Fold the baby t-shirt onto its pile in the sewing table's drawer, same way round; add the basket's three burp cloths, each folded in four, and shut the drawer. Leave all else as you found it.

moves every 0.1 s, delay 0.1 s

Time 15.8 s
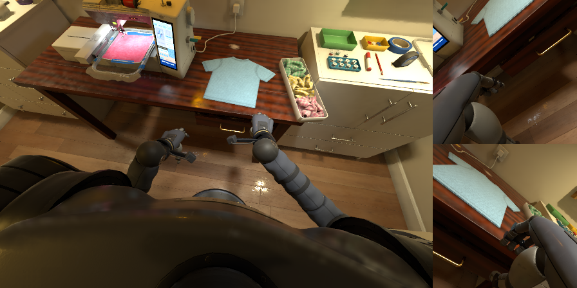C565 R541638335507593537516462591044t515518624i521576626m504577625r488575622l472577609e593622241 L468641312500600501482501402096t515512623i521394624m504394625r487393622l472396602e425620223

R472534505509499499500t500499500i500499500m500498500
R475535508508500499500t500510498i500493499m500496499
R478536511506500499500t500499500i500499500m500499500e478506504
R481537513506500499500i500501500e480504508
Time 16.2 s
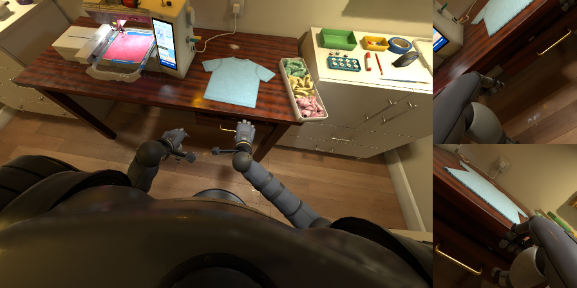C565 R529653338509587548514451586029t515527623i521569625m504572625r488573622l472575609e582626237 L468641312500600501482501402096t515512623i521394624m504394625r487393622l472396602e425620223

R484538515506500499500e480503511
R488538517505500500500e481502514
R493536520503500500500e483501518
R497531520e485499519
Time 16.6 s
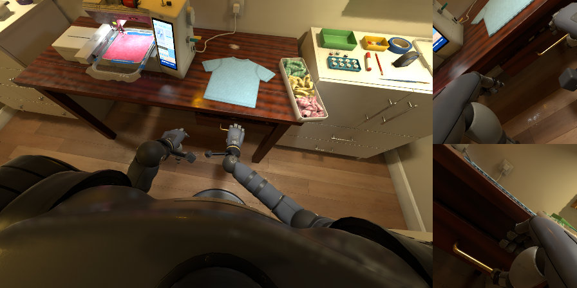C565 R523670345510583555514444582036t515522624i521572625m504572625r488573622l472575609e573627242 L468641312500600501482501402096t515512623i521394624m504394625r487393622l472396602e425620223

R500524519
R502517515
R502511511
R501505506
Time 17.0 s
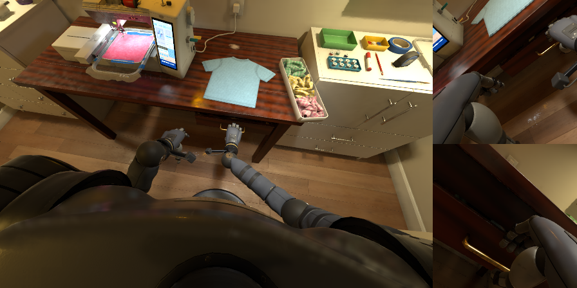C565 R523680353510583556514444581036t515521624i521572625m504572625r488573622l472575609e567626250 L468641312500600501482501402096t515512623i521394624m504394625r487393622l472396602e425620223

hold
hold
R501502501
R501505502
R500508505
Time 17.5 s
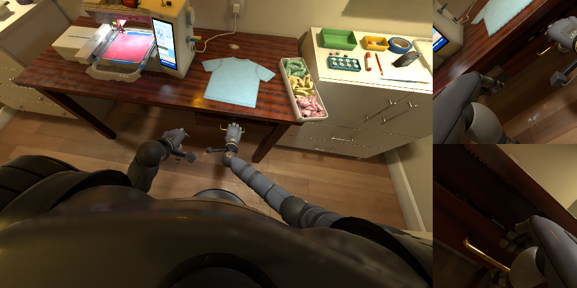C565 R523681354510583556514444581036t515521624i521572625m504572625r488573622l472575609e566626252 L468641312500600501482501402096t515512623i521394624m504394625r487393622l472396602e425620223

R500509507
R500511508
R501514509
R501513508
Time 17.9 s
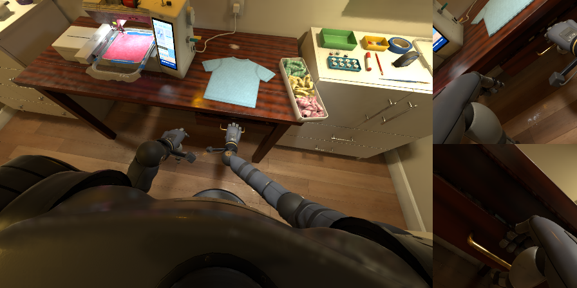C565 R523685357510583556514444581036t515521624i521572625m504572625r488573622l472575609e564625255 L468641312500600501482501402096t515512623i521394624m504394625r487393622l472396602e425620223

R500510507
R501508505
R500505504
R500503501
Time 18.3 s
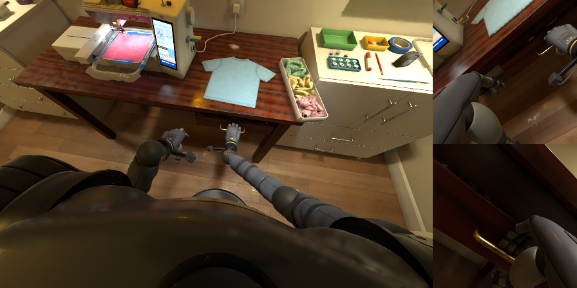C565 R524690360510583556514444581036t515521624i521572625m504572625r488573622l472575609e560624260 L468641312500600501482501402096t515512623i521394624m504394625r487393622l472396602e425620223

hold
hold
hold
Rt500504500i500495500m500495500r500495500l500496500
hold
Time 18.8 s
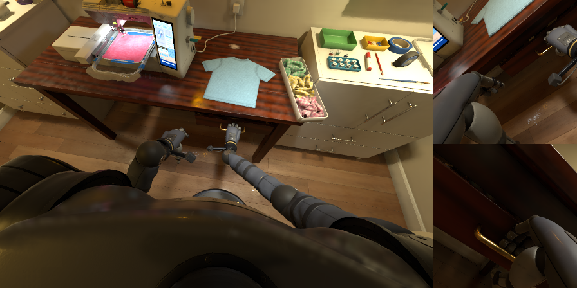C565 R524691360510583556514444581036t515521624i521572625m504572625r488573622l472575609e560623260 L468641312500600501482501402096t515512623i521394624m504394625r487393622l472396602e425620223

Rt500504500i500495500m500495500r500495500l500496500
Rt500503500i500495500m500495500r500495500l500495500
Rt500503500i500495500m500495500r500495500l500495500
Rt500503500i500495500m500495500r500495500l500495500
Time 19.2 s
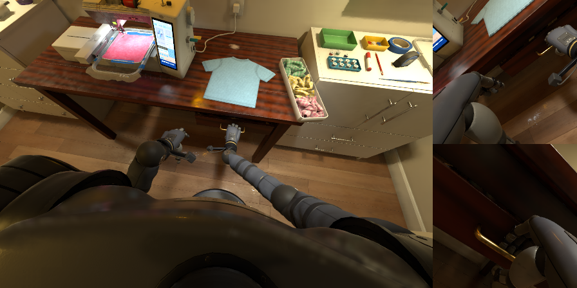C565 R524691360510583555514444581024t515526624i521565625m504565625r488565622l472569609e560623260 L468641312500600501482501402096t515512623i521394624m504394625r487393622l472396602e425620223

Rt500503500i500495500m500495500r500499500l500494500
Rt500504500i500495500m500495500l500494500
R500500500t500504500i500499500m500499500l500494500
Rt500504500l500494500
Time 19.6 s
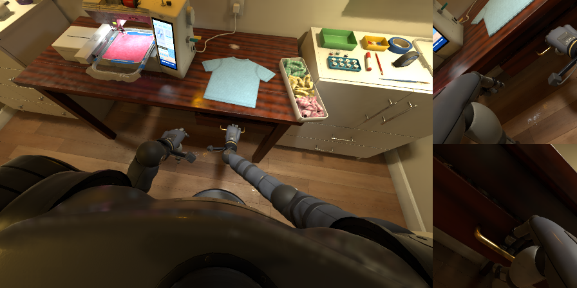C565 R524691361510583556514444581015t515530624i521561626m504560626r487564622l472562610e560623260 L468641312500600501482501402096t515512623i521394624m504394625r487393622l472396602e425620223

Rt499504500l501499500
Rt499504500
Rt500504500
Rt500504500
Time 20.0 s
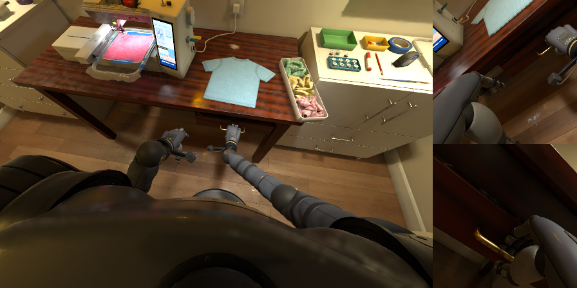C565 R524691361510583555514444581011t515535624i521561626m504561626r487564622l472561610e560623260 L468641312500600501482501402096t515512623i521394624m504394625r487393622l472396602e425620223

Rt500504500
Rt500504500
Rt500504500
Rt500504500
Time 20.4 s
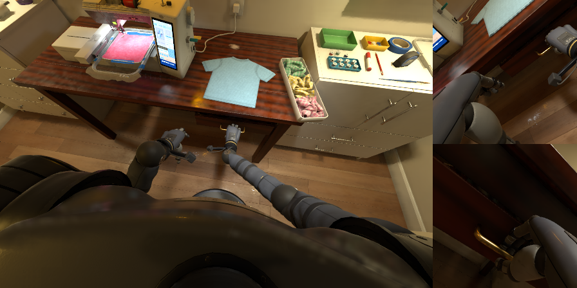C565 R524691361510583555514444581006t515540624i521561626m504561626r487564622l472561610e560623260 L468641312500600501482501402096t515512623i521394624m504394625r487393622l472396602e425620223

Rt500502499i500496499m500498499r500498499l500498499
Rt501513494i499490497m500495498r500497499
Rt503524487i499484494m500491496r500496499l500498499
Rt504530482i499481491m501490495r501495498l501498500
Rt504528484i499482492r501495498
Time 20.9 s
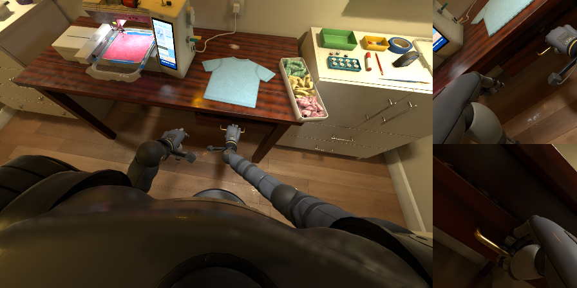C565 R524691361510583555514444582000t515546622i521559625m504559625r487563621l472560609e560623260 L468641312500600501482501402096t515512623i521394624m504394625r487393622l472396602e425620223

Rm500493497l500497499
Rr500496499l500496499
R499498497
R499498494l501497500
R498498490
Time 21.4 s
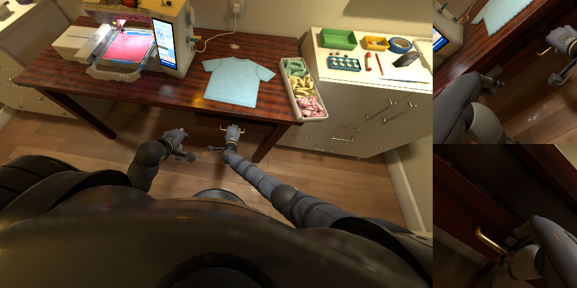C565 R524691360510583555513444582000t515547622i519557624m504557624r488562621l472560609e560623260 L468641312500600501482501402096t515512623i521394624m504394625r487393622l472396602e425620223

R498498487
R497498483
R496498479
R496498476
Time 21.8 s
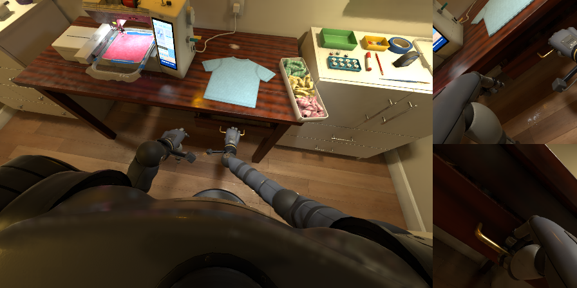C565 R523691355510583555513444582000t515547622i519557624m504557624r488562621l472560609e561625256 L468641312500600501482501402096t515512623i521394624m504394625r487393622l472396602e425620223

R496498476
R496498476
R496498476
R495498476r500496499l500496499
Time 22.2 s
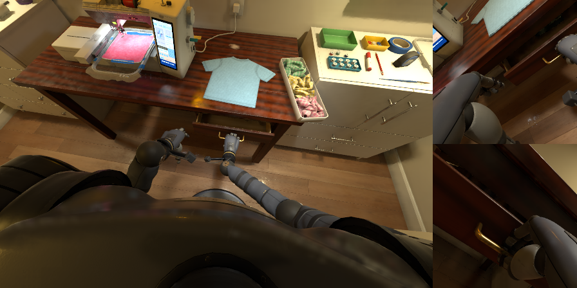C565 R521691345510583555513444582000t515547622i519557624m504557624r488562621l472560609e564627248 L468641312500600501482501402096t515512623i521394624m504394625r487393622l472396602e425620223

R495498476
R495498476
R495498476e507501486
R495498476
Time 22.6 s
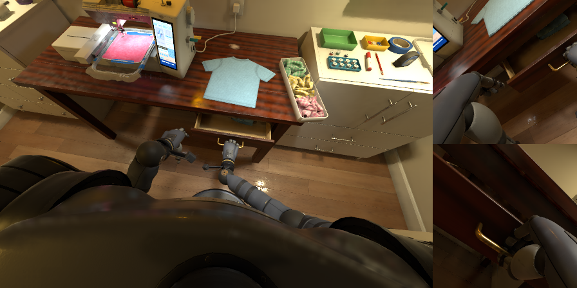C565 R520691335511583555513444582000t515547622i519557624m504557624r487561621l472560609e565628241 L468641312500600501482501402096t515512623i521394624m504394625r487393622l472396602e425620223

R495498476t504526485r501495498
R495498476
R495498475
R495498476
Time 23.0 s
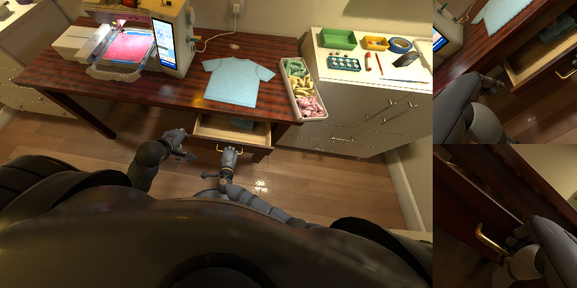C565 R518691326511583555513444582000t515547622i519557624m504556624r488561621l472560609e567628235 L468641312500600501482501402096t515512623i521394624m504394625r487393622l472396602e425620223

R495498476
R495498477
R495498480
R496498485
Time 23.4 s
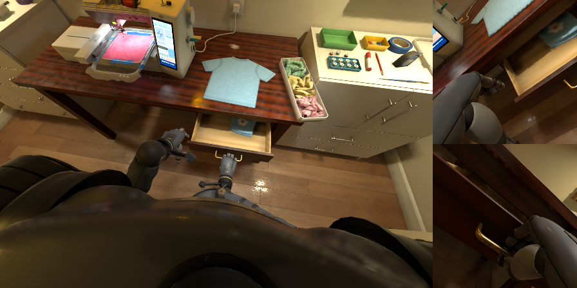C565 R516691316511583555513444582000t515547622i519557624m504556624r488561621l472560609e568628229 L468641312500600501482501402096t515512623i521394624m504394625r487393622l472396602e425620223

R497498489
R497498492
hold
hold
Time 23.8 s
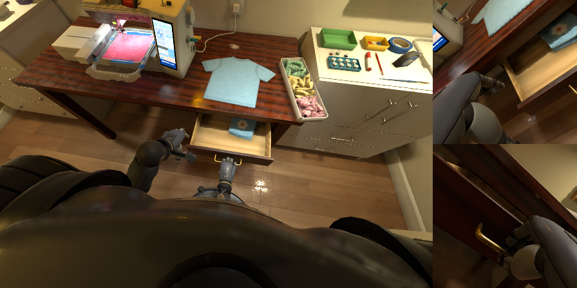C565 R515691311511583555513444582000t515547622i519557624m504556624r488561621l472560609e568628226 L468641312500600501482501402096t515512623i521394624m504394625r487393622l472396602e425620223

hold
R498498497
R498498493
R497498490500500502500
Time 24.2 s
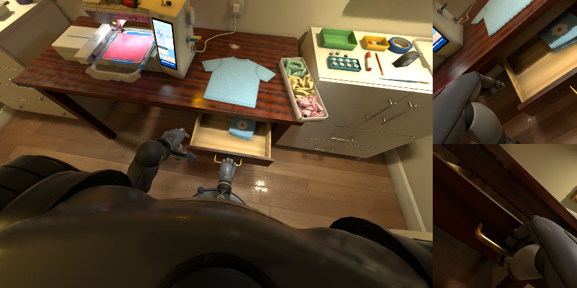C565 R515691310511583555513444582000t515547622i519557624m504556624r488561621l472560609e568628225 L468641312500600501482501402096t515512623i521394624m504394625r487393622l472396602e425620223

R497498487499500502500
R496498484498500502500
R496498481
R495498480499501502500
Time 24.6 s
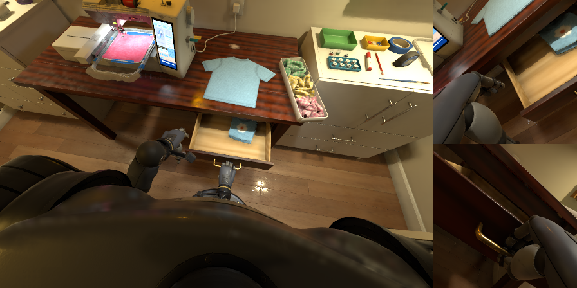C565 R514691305510584553513446583000t515547622i519557624m504556624r488561621l472560609e569628222 L468641312500600501482501402096t515512623i521394624m504394625r487393622l472396602e425620223

R495498480498501502500t503526486m501495498r500496498l501496499
R495498480498500502500
R495498480498500502500
R495498480498500502500
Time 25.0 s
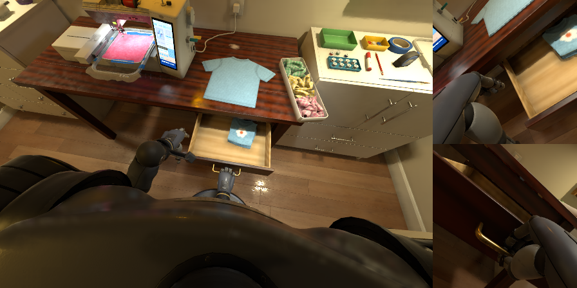C565 R513691296510586550514449585000t515546622i519557624m504556624r487561621l472560609e569627217 L468641312500600501482501402096t515512623i521394624m504394625r487393622l472396602e425620223

R495498480
R496498482499500502500
R496498485
R497498489499501502500
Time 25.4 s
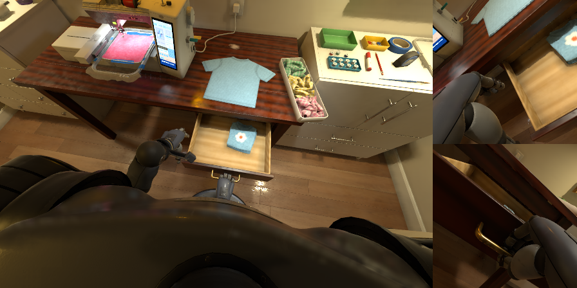C565 R512691289509587548514451586000t515546622i519557624m504556624r487561621l472559609e570626212 L468641312500600501482501402096t515512623i521394624m504394625r487393622l472396602e425620223

R497498492
R498498495
R498498497500500501500
hold
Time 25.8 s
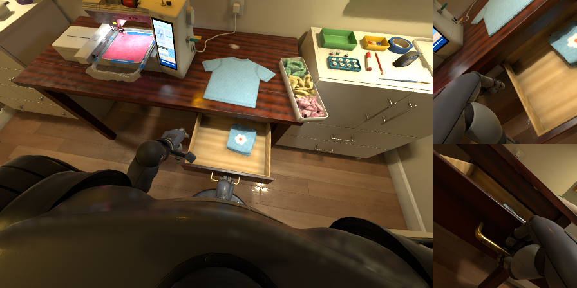C565 R511691286509588547514452587000t515546622i519557624m504556624r487561621l472559609e569626211 L468641312500600501482501402096t515512623i521394624m504394625r487393622l472396602e425620223

hold
R498498496
R498498494500500502500
R497498493499500502500
R497498493
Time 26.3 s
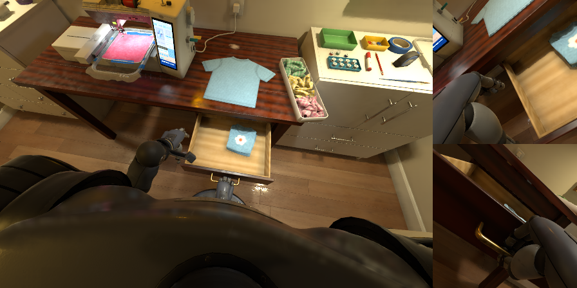C565 R511691285509588547514453587000t515546622i519557624m504556624r487561621l472559609e570626210 L468641312500600501482501402096t515512623i521394624m504394625r487393622l472396602e425620223

R497498492
R497498493
R498498495
hold
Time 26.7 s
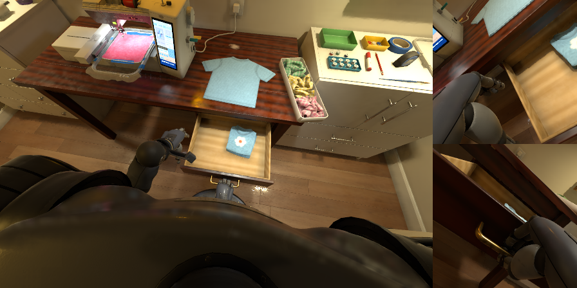C565 R511691283509588546514453587000t515546622i519557624m504556624r487561621l472559609e570625209 L468641312500600501482501402096t515512623i521394624m504394625r487393622l472396602e425620223

hold
hold
R498498496499501502500
R498498494
R497498493e502499499
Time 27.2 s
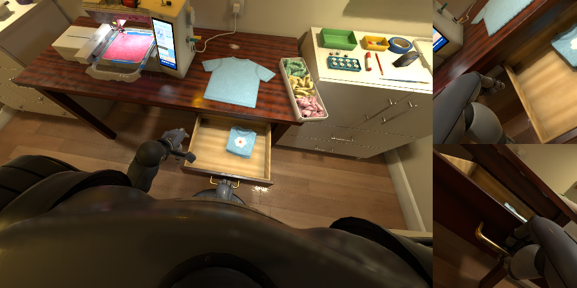C565 R511691282509589545514454588000t515546622i519557624m504556624r487561621l472559609e570625208 L468641312500600501482501402096t515512623i521394624m504394625r487393622l472396602e425620223

R497498493499500501500
R497498493
R497498493
R498498495500500502500
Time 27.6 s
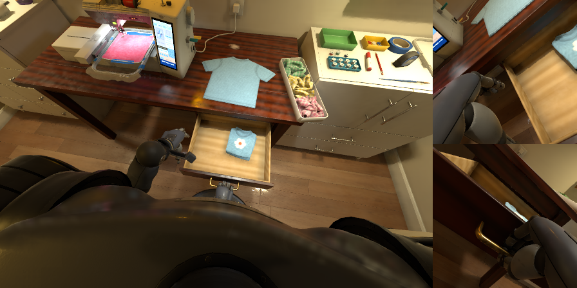C565 R510691279509589544514455588000t515546622i519557624m504556624r487561621l472559609e570625207 L468641312500600501482501402096t515512623i521394624m504394625r487393622l472396602e425620223

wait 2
R498498497t502513494i501491497m500497499r500498499l501498500
R498498499t500499500i500499500m500499500r500499500l499500500
Rt500499500i500501500m500501500r500501500l500502500
R499499499t500498500i499502500m500503500r500503500l500503500
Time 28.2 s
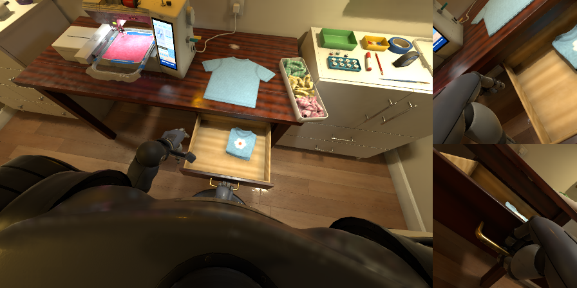C565 R510691279508590544514456589000t515545623i520558625m504557625r487562621l472560609e570625207 L468641312500600501482501402096t515512623i521394624m504394625r487393622l472396602e425620223

Rt500497499i499503499m500504499r500504500l500503500
R499499500t500488501i500508500m500508500r500508500l500506500
Rt500483501i501514500m500511499r500510500l500508500
Rt500486502i502511501m500510500r500506500l501508500
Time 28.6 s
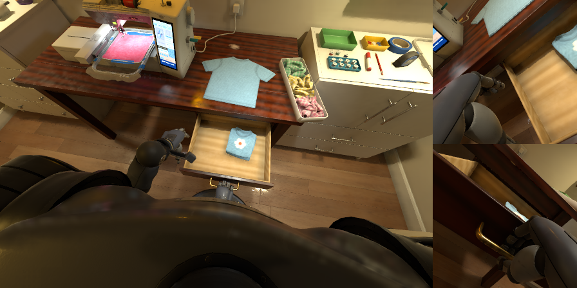C565 R510691279508590544515456588007t514540622i519563624m504562625r487567621l471564609e570625207 L468641312500600501482501402096t515512623i521394624m504394625r487393622l472396602e425620223

Rt500491501i502503501m500504501r501500500
Ri501497501m500500501r500497500
Rt501498500
Ri500498500m500499500
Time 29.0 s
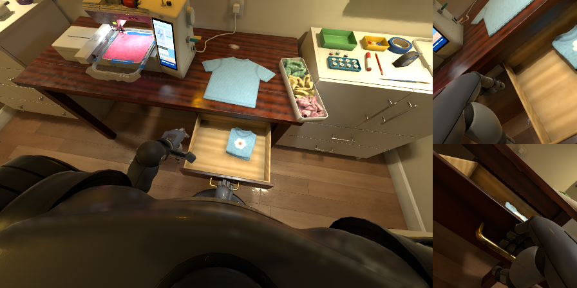C565 R510691279507590544515456588030t514526624i521571626m504570625r488571621l472572609e570625207 L468641312500600501482501402096t515512623i521394624m504394625r487393622l472396602e425620223

hold
hold
R500494497
R499488494499500500500
R499481492498500500500
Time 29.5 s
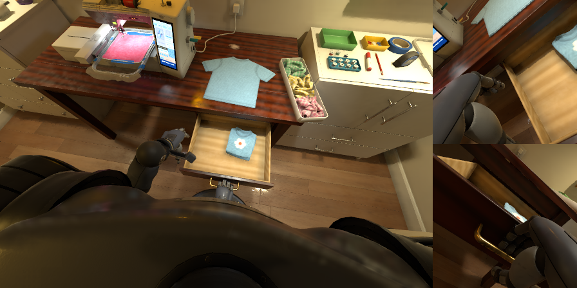C565 R510689278507590544515456588030t515525624i521569626m504569625r487570621l472572609e571625207 L468641312500600501482501402096t515512623i521394624m504394625r487393622l472396602e425620223

R501475493497500501500
R505468498497500501500
R510463504496500500500
R516465512496500500500e516496498
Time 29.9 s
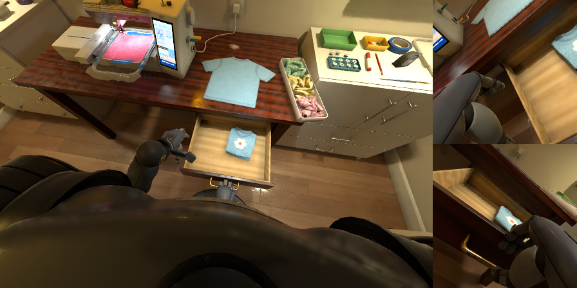C565 R511677277507592539515460590030t515525624i521569626m504569625r487570621l472572609e574622202 L468641312500600501482501402096t515512623i521394624m504394625r487393622l472396602e425620223

R522470518497500501500e520497504
R527475523496500501500e521497507
R529478524496500501500e521497510
R530482525496499501500
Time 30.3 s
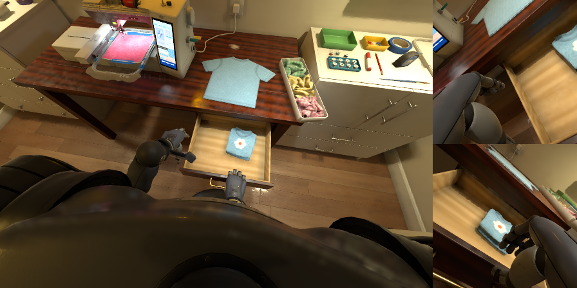C565 R521664285505594533516466593030t515525624i521569626m504569625r487570621l472572609e583620202 L468641312500600501482501402096t515512623i521394624m504394625r487393622l472396602e425620223

R531486526496498500500
R532488527495499500500
R533489527495499501500
R533489526496498501500e528492522
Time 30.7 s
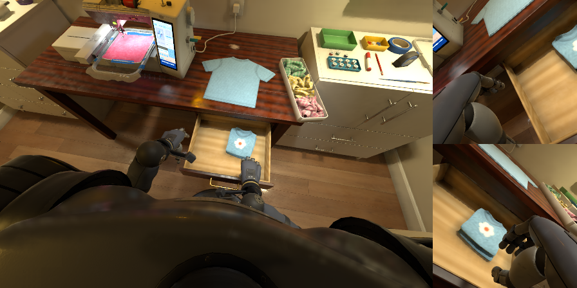C565 R535658296504596526514473595030t515525624i521569626m504569625r487570621l472572609e593619209 L468641312500600501482501402096t515512623i521394624m504394625r487393622l472396602e425620223

R533489525496498500500e529490523
R534487524496499500500e528488522
R534485523496499501500
R533482521496498501500
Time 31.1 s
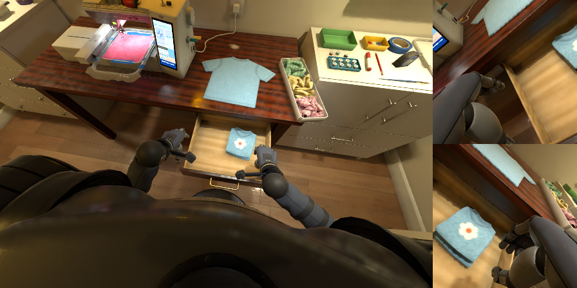C565 R550653307503598520512480597030t515525624i521569626m504569625r487570621l472572609e605614219 L468641312500600501482501402096t515512623i521394624m504394625r487393622l472396602e425620223

R533479519496498500500
R533478517496498500500
R532477516497497500500
R532476516497497500500
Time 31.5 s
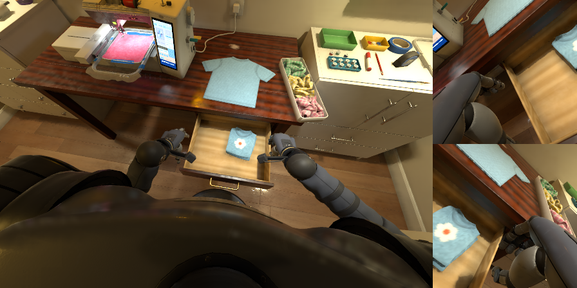C565 R565643315501599514508486599030t515525624i521569626m504569625r487570621l472572609e618606226 L468641312500600501482501402096t515512623i521394624m504394625r487393622l472396602e425620223

R532476516496498500500
R532477517496498501500
R533478518497498501500
R534481519497498500500
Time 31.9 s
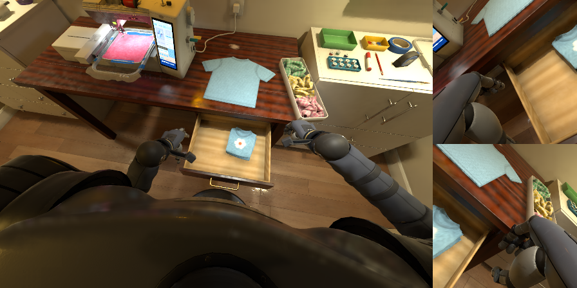C565 R579633323500600509504491599030t515525624i521569626m504569625r487570621l472572609e628594231 L468641312500600501482501402096t515512623i521394624m504394625r487393622l472396602e425620223

R534484520496498500500
R534486522497497500500
R534489524498497500500
R533491526498497500500
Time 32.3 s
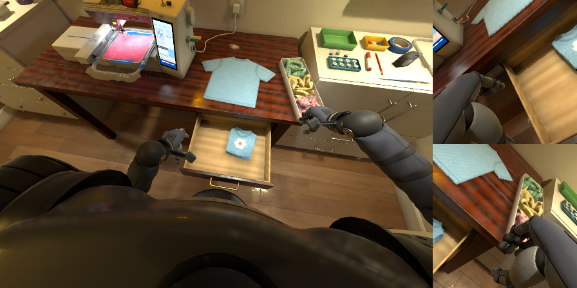C565 R594626332500600504500496600030t515525624i521569626m504569625r487570621l472572609e634584235 L468641312500600501482501402096t515512623i521394624m504394625r487393622l472396602e425620223

R532492526498497500500
R528494523498497500500
R522496519499498500500
R516498514500499500500
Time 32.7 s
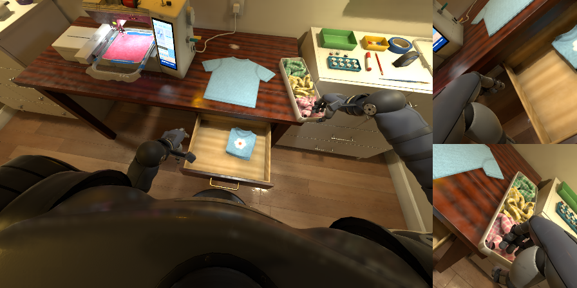C565 R607623343500600500496500600030t515525624i521569626m504569625r487570621l472572609e634582242 L468641312500600501482501402096t515512623i521394624m504394625r487393622l472396602e425620223

R512499510500499500500
R506499505
hold
R500500500
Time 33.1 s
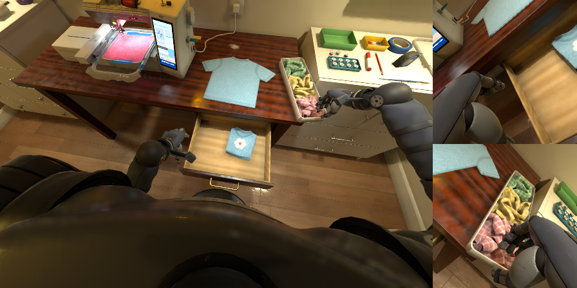C565 R611623347500600500494500600030t515525624i521569626m504569625r487570621l472572609e634582245 L468641312500600501482501402096t515512623i521394624m504394625r487393622l472396602e425620223

R500500501
R500500500
hold
R500503500
R499508502
R499513503
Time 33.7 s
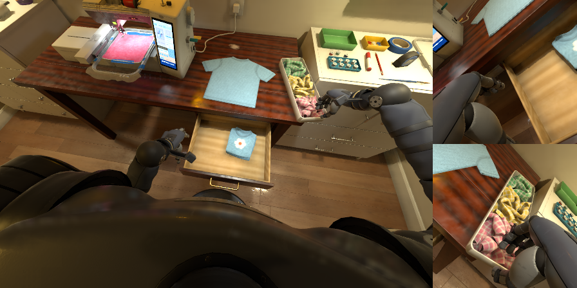C565 R611624347500600501495499600030t515525624i521569626m504569625r487570621l472572609e634582245 L468641312500600501482501402096t515512623i521394624m504394625r487393622l472396602e425620223

R499517503
R499521503
R499524503
R501522503
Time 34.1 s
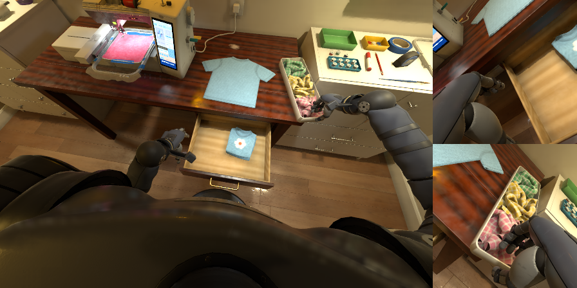C565 R611632348500600500494500600030t515525624i521569626m504569625r487570621l472572609e632586246 L468641312500600501482501402096t515512623i521394624m504394625r487393622l472396602e425620223

R500519502
R500514501
R500510500
R500505501
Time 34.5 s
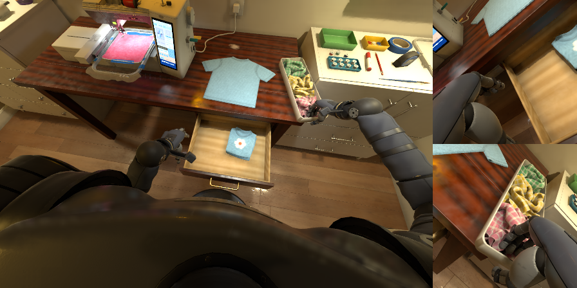C565 R611639349500600500494500600030t515525624i521569626m504569625r487570621l472572609e630589247 L468641312500600501482501402096t515512623i521394624m504394625r487393622l472396602e425620223

hold
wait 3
Rt500503500i500494500m500496500r500497500l500496500
Rt500504500m500495500r500496500l500495500
Ri500493500m500495500r500496500l500495500
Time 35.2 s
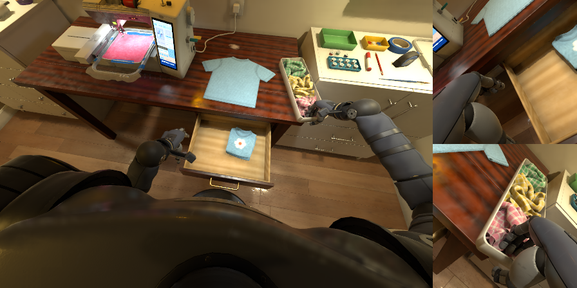C565 R611640349500600500494500600028t515525624i521568626m504568625r487569621l472571609e629590247 L468641312500600501482501402096t515512623i521394624m504394625r487393622l472396602e425620223

Rt500504500i500493499m500495500r500496500l500495500
Ri500493499m500495500r500496500l500495500
Rt500503500i500494500m500495500r500496500l500495500
Rt500503500i500496500m500495500r500496500l500495500
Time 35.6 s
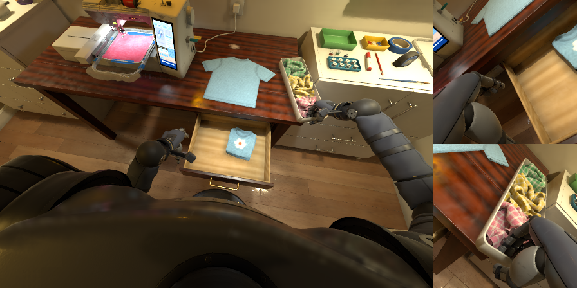C565 R611640349500600500495500600015t515530624i521559625m504562625r487564621l472564609e629590247 L468641312500600501482501402096t515512623i521394624m504394625r487393622l472396602e425620223

Rt500504500i500495500m500495500r500496500l500495500
Rt500504500i500494500m500495500r500496500l500495500
Rt499504500i500499500m500494500r500496500l500495500
Rt499504500i500501499m500494499r500496500l500495500
